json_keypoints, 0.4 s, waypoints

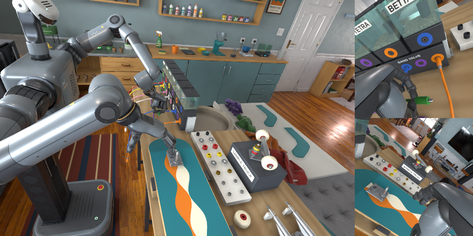R 445 -420 1174, 0 0 -100, 100 0 0, 96, tips 17 -13 122, 29 106 123, 6 107 125, -18 107 121. L 538 22 1003, -5 -13 -99, -88 -46 11, 0, tips 15 -38 107, 24 -53 109, 6 -45 63, -14 -43 56. Base. Camera 393 -826 1570, 24 79 -56, 97 -21 12
{"right": {"points": [445.1, -419.9, 1293.8, 386.7, -420.5, 1174.0, 502.7, -420.4, 1173.6], "thumb": [16.9, -12.7, 121.9], "index": [29.1, 106.0, 123.5], "middle": [5.6, 107.0, 124.6], "ring": [-18.0, 106.8, 121.1]}, "left": {"points": [544.4, 37.9, 1121.7, 529.3, 17.8, 1003.9, 547.0, 27.0, 1001.8], "thumb": [15.3, -38.2, 107.4], "index": [24.4, -52.8, 109.2], "middle": [5.6, -45.0, 62.9], "ring": [-13.6, -42.9, 56.2]}, "base": [0.0, 0.0, 0.000]}

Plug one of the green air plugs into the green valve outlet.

{"right": {"points": [444.4, -420.5, 1294.2, 386.0, -420.9, 1174.4, 502.0, -421.0, 1174.0], "thumb": [16.8, -12.7, 121.9]}, "left": {"points": [539.0, 15.0, 1215.7, 529.7, -32.9, 1105.6, 546.7, -22.6, 1101.6], "thumb": [19.3, -49.7, 102.0], "index": [23.5, -42.3, 102.7], "middle": [5.6, -45.0, 62.8], "ring": [-13.4, -42.6, 56.4]}}
